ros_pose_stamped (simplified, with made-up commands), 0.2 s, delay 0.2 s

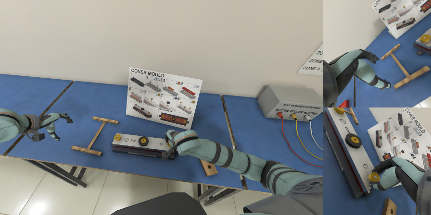R 370 -149 73, 0 1 -100, 100 2 0, 23, tips 10 21 104, 22 55 106, 6 58 106. L 500 275 171, 1 -7 -100, -92 39 -4, 70, tips 13 2 104, 20 -81 105, 5 -81 106. Base. Head -16 45. Camera 99 -21 648, 64 -19 -74, -27 -96 2
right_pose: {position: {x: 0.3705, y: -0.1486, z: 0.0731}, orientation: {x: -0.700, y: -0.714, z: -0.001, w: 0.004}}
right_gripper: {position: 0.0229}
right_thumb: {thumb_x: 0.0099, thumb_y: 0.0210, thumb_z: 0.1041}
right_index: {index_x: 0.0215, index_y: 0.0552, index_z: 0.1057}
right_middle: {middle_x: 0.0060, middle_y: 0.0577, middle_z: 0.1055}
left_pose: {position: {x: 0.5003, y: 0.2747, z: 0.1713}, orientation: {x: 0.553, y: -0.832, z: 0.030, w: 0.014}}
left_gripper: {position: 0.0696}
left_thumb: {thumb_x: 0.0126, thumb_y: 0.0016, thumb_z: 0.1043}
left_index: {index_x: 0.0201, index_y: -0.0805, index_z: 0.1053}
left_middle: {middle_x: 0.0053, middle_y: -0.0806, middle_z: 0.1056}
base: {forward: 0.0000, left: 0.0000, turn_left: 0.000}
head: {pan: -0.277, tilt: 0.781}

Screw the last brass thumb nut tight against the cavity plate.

right_pose: {position: {x: 0.3706, y: -0.1484, z: 0.0735}, orientation: {x: -0.771, y: -0.636, z: 0.001, w: 0.000}}
right_gripper: {position: 0.0072}
right_thumb: {thumb_x: 0.0173, thumb_y: 0.0501, thumb_z: 0.0920}
right_index: {index_x: 0.0179, index_y: 0.0407, index_z: 0.1002}
right_middle: {middle_x: 0.0049, middle_y: 0.0408, middle_z: 0.0985}
left_pose: {position: {x: 0.5001, y: 0.2747, z: 0.1715}, orientation: {x: 0.553, y: -0.832, z: 0.030, w: 0.013}}
left_thumb: {thumb_x: 0.0125, thumb_y: 0.0016, thumb_z: 0.1043}
left_index: {index_x: 0.0200, index_y: -0.0813, index_z: 0.1052}
left_middle: {middle_x: 0.0052, middle_y: -0.0810, middle_z: 0.1055}
base: {forward: 0.0001, left: -0.0002, turn_left: 0.000}
